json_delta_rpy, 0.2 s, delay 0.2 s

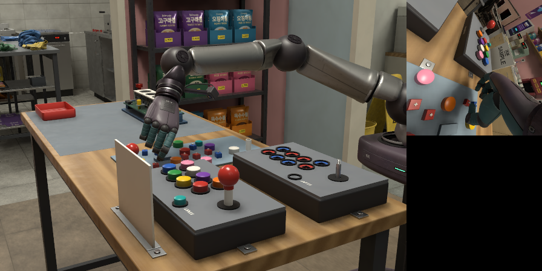R 761 -30 28, 34 -7 -94, 25 97 2, 20, tips 16 23 107, 17 71 108, 6 44 75, -10 40 66, -21 39 60. Camera 1038 923 363, -36 -89 -28, -92 38 -1

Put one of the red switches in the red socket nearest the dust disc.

{"arm": {"rotation": {"roll": 0.0, "pitch": -0.2, "yaw": 0.1}}}
